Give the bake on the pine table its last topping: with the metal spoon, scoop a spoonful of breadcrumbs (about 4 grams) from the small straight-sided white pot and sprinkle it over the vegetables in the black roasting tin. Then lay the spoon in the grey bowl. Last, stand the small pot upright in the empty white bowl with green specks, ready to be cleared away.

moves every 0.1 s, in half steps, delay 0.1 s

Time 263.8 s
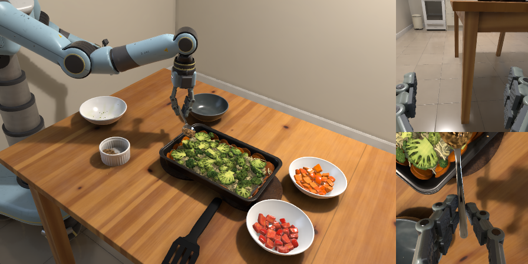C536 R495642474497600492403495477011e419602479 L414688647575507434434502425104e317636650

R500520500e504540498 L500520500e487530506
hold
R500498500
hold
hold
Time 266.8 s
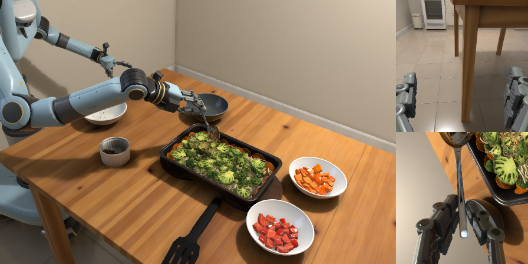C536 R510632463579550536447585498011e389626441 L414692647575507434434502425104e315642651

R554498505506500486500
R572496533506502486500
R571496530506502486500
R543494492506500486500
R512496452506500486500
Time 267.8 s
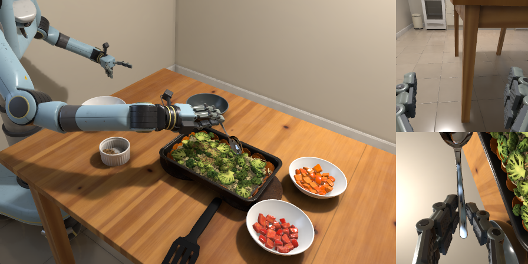C536 R523631449588523542470595510011e394621441 L414692647575507434434502425104e315642651

R534492514514502471500
R520494513511500481500
hold
R500498500
hold
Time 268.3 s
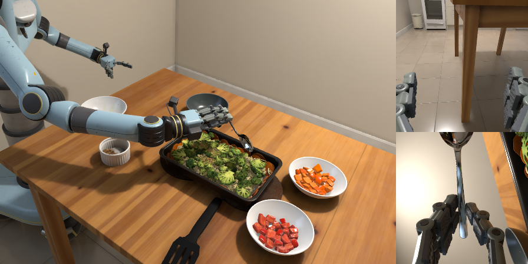C536 R529630451590505543486597519011e400621448 L414692647575507434434502425104e315642651

hold
hold
R498498501
hold
hold
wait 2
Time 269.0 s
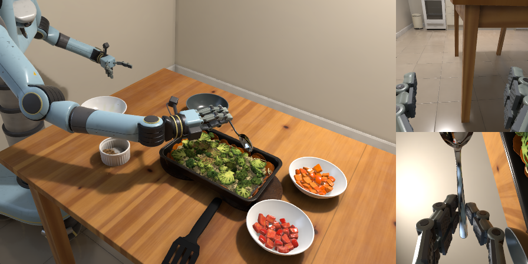C536 R529630451590505543486597518011e400621448 L414692647575507434434502425104e315642651

hold
hold
hold
hold
hold
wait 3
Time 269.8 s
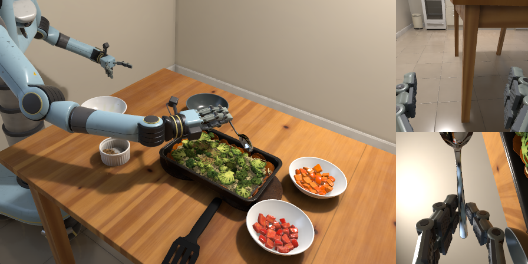C536 R529630451590505543486597518011e400621448 L414692647575507434434502425104e315642651

hold
hold
hold
hold
hold
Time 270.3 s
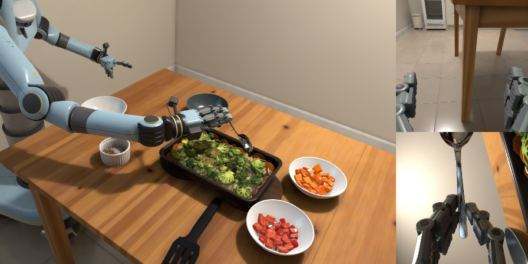C536 R529630451590505543486597518011e400621448 L414692647575507434434502425104e315642651

hold
hold
hold
hold
hold
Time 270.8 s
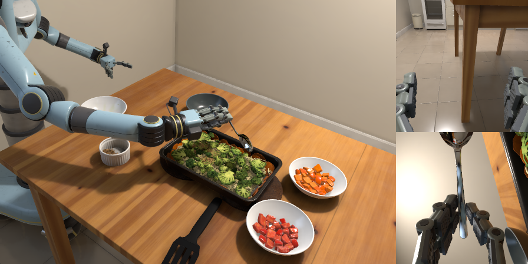C536 R529630451590505543486597518011e400621448 L414692647575507434434502425104e315642651

hold
hold
hold
hold
hold
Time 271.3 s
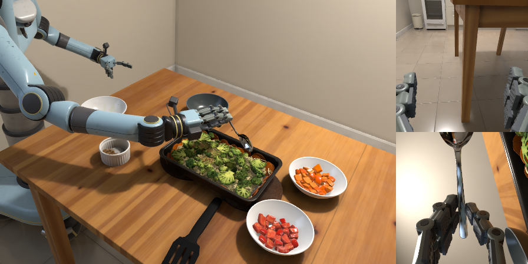C536 R529630451590505543486597518011e400621448 L414692647575507434434502425104e315642651

hold
hold
hold
hold
hold
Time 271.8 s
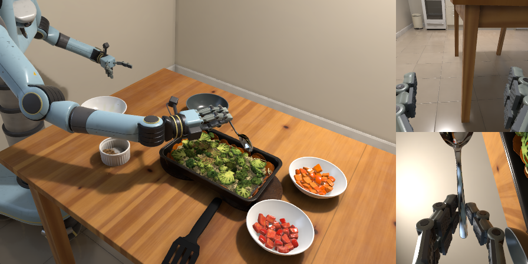C536 R529630451590505543486597518011e400621448 L414692647575507434434502425104e315642651

hold
hold
hold
hold
R496500524496494506500
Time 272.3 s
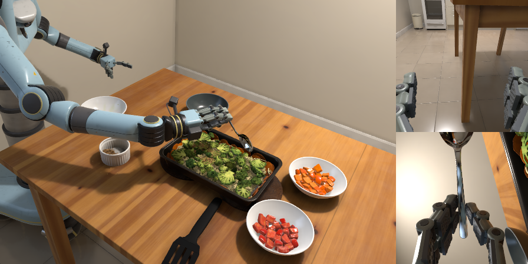C536 R529630451590505543486597518011e400621448 L414692647575507434434502425104e315642651

R492500551494486514500
R486500583491478527500
R481502601488474535500
R478504614486472543500
R477504616486474547500
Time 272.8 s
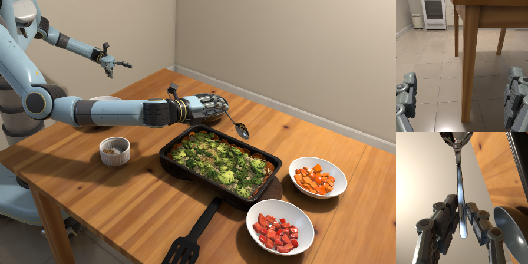C536 R526631469580525555465593509011e401622450 L414692647575507434434502425104e315642651

R479502615486478552500
R478500614486484554500
R477500614486490556500
R477500616485494555500
R479500615486500554500
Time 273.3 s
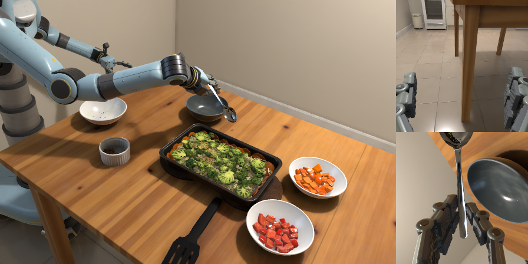C536 R521632498551561560427568492011e413617466 L414692647575507434434502425104e315642651

R481498614487508551500
R481498610486516547500
R483498605487520540500
R485498586488518530500
R488498562490516521500
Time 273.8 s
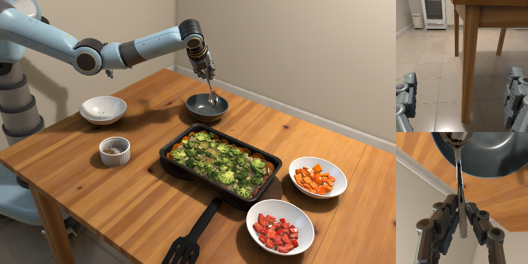C536 R516632526526583549406533495011e423604490 L414692647575507434434502425104e315642651

R494498532495510512500
hold
hold
hold
hold
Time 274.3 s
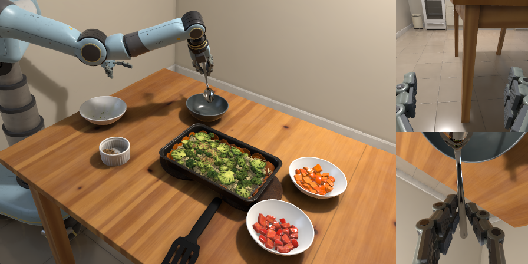C536 R515632532522587545403525499011e425600497 L414692647575507434434502425104e315642651

R499520498493502499500
R499544498488504499500
R500562500488504499500
R499562498
R499550498
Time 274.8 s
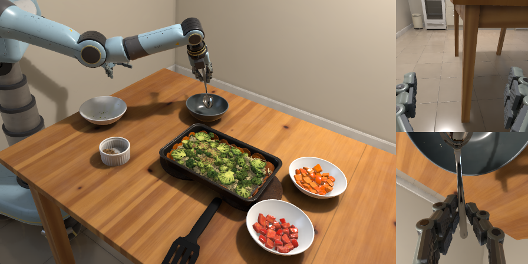C536 R515641532523589539403526499011e424602499 L414692647575507434434502425104e315642651

R499534498500500500500
R500516500
hold
hold
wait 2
R498500501500500500514
